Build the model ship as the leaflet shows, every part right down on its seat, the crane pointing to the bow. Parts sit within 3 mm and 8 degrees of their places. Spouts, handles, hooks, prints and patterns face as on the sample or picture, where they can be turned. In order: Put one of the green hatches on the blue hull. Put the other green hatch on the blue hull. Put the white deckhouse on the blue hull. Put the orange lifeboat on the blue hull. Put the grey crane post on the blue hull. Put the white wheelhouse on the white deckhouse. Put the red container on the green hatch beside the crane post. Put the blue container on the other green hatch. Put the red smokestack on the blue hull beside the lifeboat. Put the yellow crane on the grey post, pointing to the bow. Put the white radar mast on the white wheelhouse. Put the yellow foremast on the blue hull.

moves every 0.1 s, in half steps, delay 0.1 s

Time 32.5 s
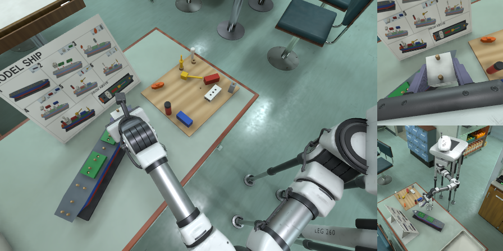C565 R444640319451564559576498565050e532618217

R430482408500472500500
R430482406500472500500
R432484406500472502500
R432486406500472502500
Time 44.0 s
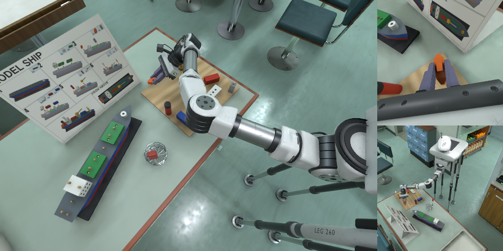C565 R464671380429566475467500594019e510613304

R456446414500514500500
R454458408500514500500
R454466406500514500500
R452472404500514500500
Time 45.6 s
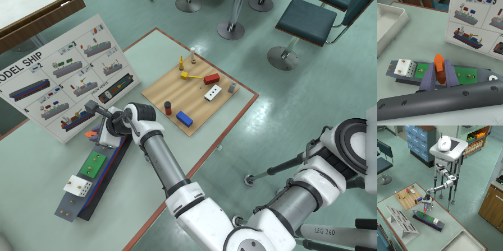C565 R425642301424565508509499600019e528598226

R454474404502516500500e532504460
R454476404500516500500e528508466
R454476404500514500500e520516474
R456478404500514500500
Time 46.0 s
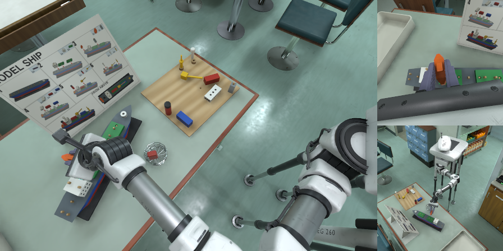C565 R416637281425564517520498598019e533600219

R456484402500516500500
R454498404500516502500
R456518408500516502500
R464550424498514500500
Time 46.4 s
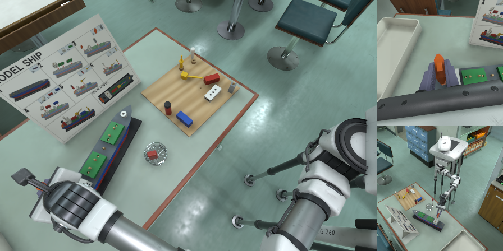C565 R406634260427564525531498595019e533608217

R474578444498510500500
R486600470
R496606488
R500596498
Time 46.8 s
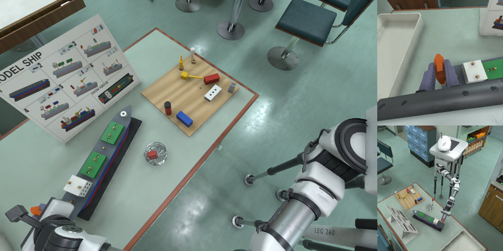C565 R401648250428564529536498593019e532618217

R500578500
R500554502
R502532502
R502514500
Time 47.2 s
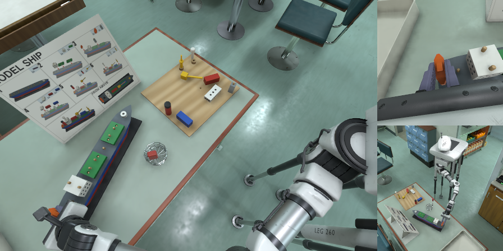C565 R401666250428563529536498593019e532627218

hold
hold
hold
R500502500
R498506500
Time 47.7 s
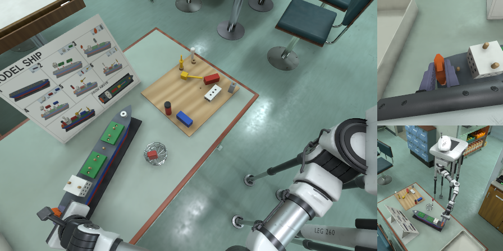C565 R401667250428563529536498593019e532627218

R498510500
R498512500
R500512498
R500512498
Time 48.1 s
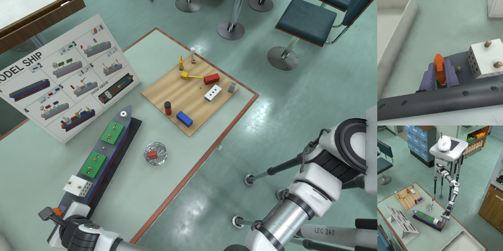C565 R401669250428563529536498593019e532629218

R500512500
R500510500
R500510500
R500510500
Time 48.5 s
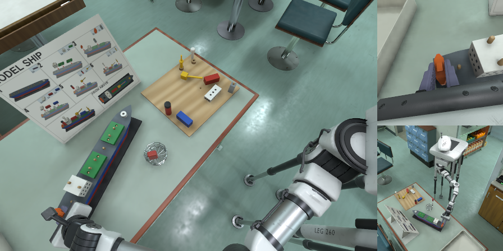C565 R401672250428563529536498593019e532630218

R500512500
R498512500
R498514502
R498520502500502498500
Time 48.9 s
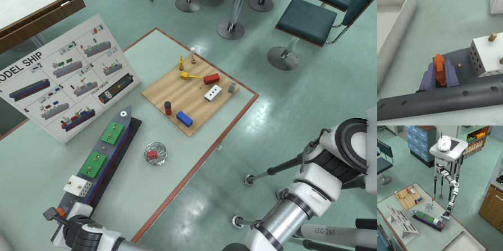C565 R401673250428563528536499593019e532631218

R498522502
hold
hold
R498512500500500498515
R500502500
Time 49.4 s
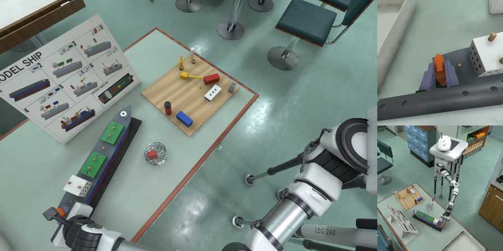C565 R401673250428563529536499593019e532631219

hold
R500498500
hold
R500498500
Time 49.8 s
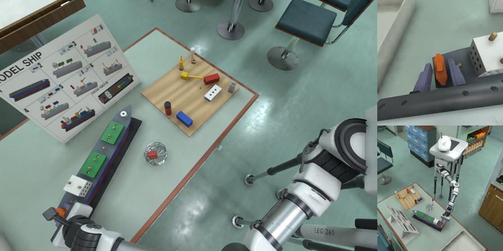C565 R401673250429564529536498593034e532630218

hold
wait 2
R508486498
R516468494
R528440488
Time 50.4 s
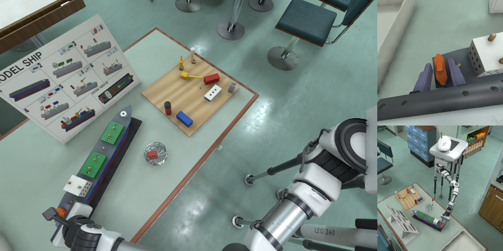C565 R401672250429564529536498593034e532630218

R538420484
R546406482
R552402484500500498510
R556400488
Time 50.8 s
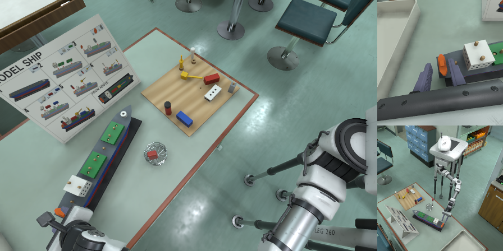C565 R410654246429564529536499593034e541618209

R558402492
R562404498
R566408502
R572412508500502498500
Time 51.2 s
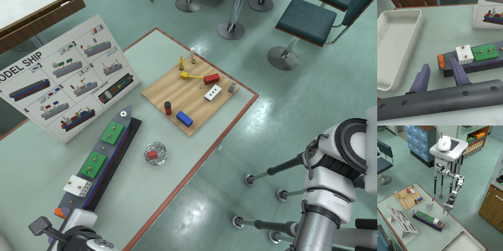C565 R423633245429564529536499593044e552607202

R576420516
R582432530500502496500
R586446544
R588468560500502496500
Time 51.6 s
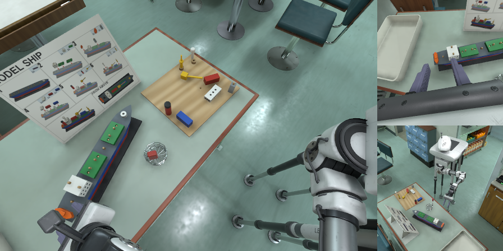C565 R440617250430566529537499593044e564597199

R586490570500502496500
R582510578498502496500
R578522582498502496500
R576526584500502494500
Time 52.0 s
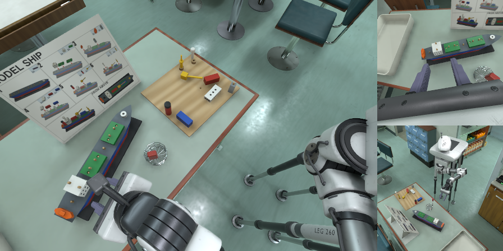C565 R458616265432568528538499593044e572590198

R576526582500504494500
R576528582e494506500
R576526582498502496500e484510500
R574528586498502494500e476496508
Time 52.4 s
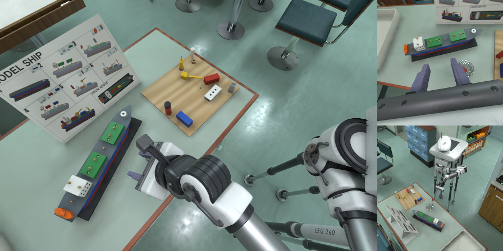C565 R475622282435570529539498592044e572589198

R568528590e456504514
R548530596498502496500e430500528
R526530604498504494500e402502544
R523530610e392502559
